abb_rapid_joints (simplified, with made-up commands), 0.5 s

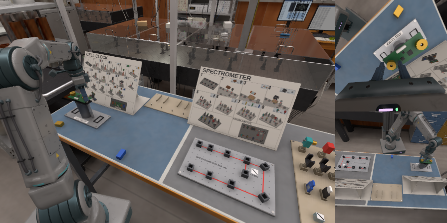R joints -37 19 -15 88 5 73 -111, 514 213 151, -1 0 -100, 75 67 -1, 37. Torso joints 423. Base. Camera -78 -333 595, 77 16 -62, 19 -98 -1
MoveAbsJ [-36.8,19.1,-15.4,88.5,5.3,73.5,-111.1], v10, fine, tool0;
g_MoveTo 37.4;
Set_torso [423.3];
Set_base [0.0,0.0,0.0];

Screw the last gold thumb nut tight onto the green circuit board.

MoveAbsJ [-41.8,19.7,-22.3,88.3,8.0,73.8,-67.8], v60, fine, tool0;
g_MoveTo 16.4;
Set_base [-0.1,0.0,0.0];
